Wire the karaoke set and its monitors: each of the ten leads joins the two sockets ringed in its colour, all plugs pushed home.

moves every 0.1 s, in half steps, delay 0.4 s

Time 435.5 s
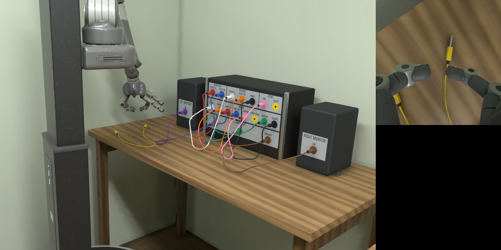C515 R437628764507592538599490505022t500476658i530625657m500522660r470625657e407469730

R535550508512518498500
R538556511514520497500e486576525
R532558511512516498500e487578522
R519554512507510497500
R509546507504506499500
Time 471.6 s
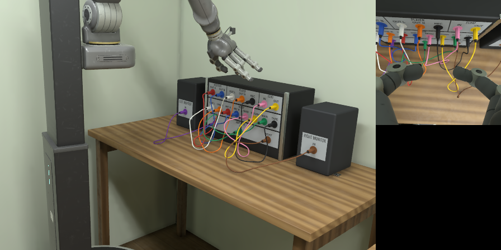C515 R543562669543582538566500425045t500464658i530625657m500533660r470625657e461430607

hold
hold
hold
hold
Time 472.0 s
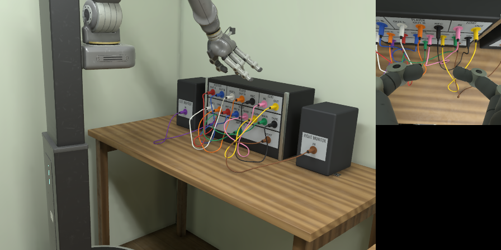C515 R543562669543582538566500425045t500464658i530625657m500533660r470625657e461430607

hold
hold
hold
hold
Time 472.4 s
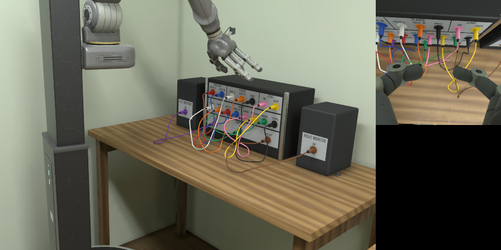C515 R543562669543582538566500425045t500464658i530625657m500533660r470625657e461430607

done
